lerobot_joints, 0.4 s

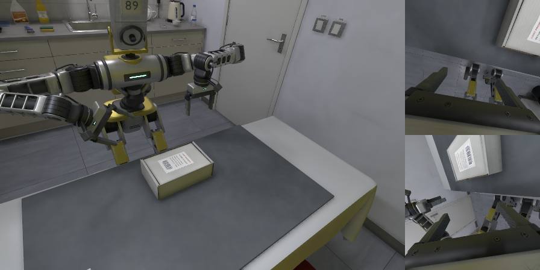R joints 100 77 -92 122 -44 60 -145, 348 -155 943, -1 79 -61, 1 -61 -79, 110. L joints 118 54 -97 125 112 -94 71, 333 188 932, 0 0 -100, 2 -100 0, 110. Torso joints 275. Base. Camera 1020 -300 1412, -64 49 -59, 55 83 8
{"right_j1.pos": 100.0, "right_j2.pos": 77.2, "right_j3.pos": -92.2, "right_j4.pos": 122.1, "right_j5.pos": -43.7, "right_j6.pos": 60.4, "right_j7.pos": -145.0, "right_grip.pos": 100, "left_j1.pos": 117.5, "left_j2.pos": 54.3, "left_j3.pos": -96.7, "left_j4.pos": 125.1, "left_j5.pos": 112.0, "left_j6.pos": -93.6, "left_j7.pos": 71.4, "left_grip.pos": 100, "t1.pos": 275.0, "forward.pos": 0.0, "left.pos": 0.0, "turn_left.pos": 0.0}

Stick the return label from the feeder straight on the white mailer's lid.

{"done": true}
